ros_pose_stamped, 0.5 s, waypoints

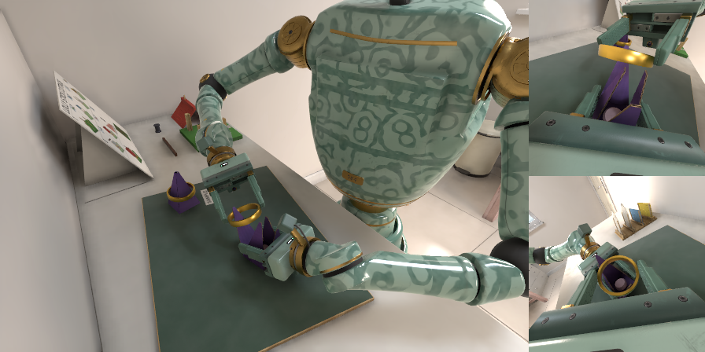R 459 -85 111, 38 87 -30, 86 -45 -23, 71. L 457 -54 40, 6 -94 -34, -100 -6 0, 56. Camera 737 263 504, -58 -58 -58, -70 72 -3
right_pose: {position: {x: 0.4592, y: -0.0850, z: 0.1108}, orientation: {x: -0.724, y: -0.357, z: -0.452, w: 0.381}}
right_gripper: {position: 0.0709}
left_pose: {position: {x: 0.4565, y: -0.0543, z: 0.0404}, orientation: {x: 0.597, y: -0.562, z: 0.418, w: 0.391}}
left_gripper: {position: 0.0557}

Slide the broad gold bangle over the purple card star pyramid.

right_pose: {position: {x: 0.4539, y: -0.0227, z: 0.1224}, orientation: {x: -0.707, y: -0.455, z: -0.415, w: 0.348}}
right_gripper: {position: 0.0649}
left_pose: {position: {x: 0.4565, y: -0.0543, z: 0.0403}, orientation: {x: 0.599, y: -0.562, z: 0.417, w: 0.390}}
left_gripper: {position: 0.0555}
